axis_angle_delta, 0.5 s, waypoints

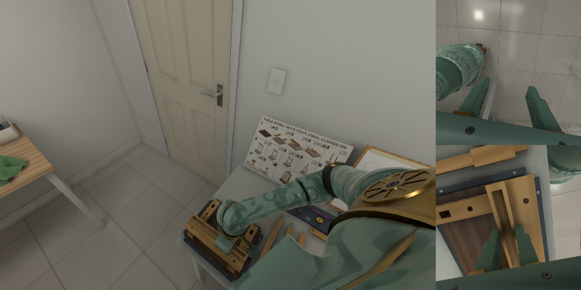R 257 -211 92, 0 0 -100, -33 94 0, 22. L 354 402 368, -1 0 -100, 98 18 -1, 54. Base. Head -35 42. Camera 98 -48 765, 61 -43 -67, -57 -82 0

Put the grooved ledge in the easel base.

right position: 0.1 0.0 -0.7; rotation: -0.95 0.24 0.20 0.6; gripper: 0.0
left position: 0.0 0.0 0.0; rotation: 0.41 0.00 0.91 0.9
base: 0.0 0.0 0.0
head: 0.1 0.0
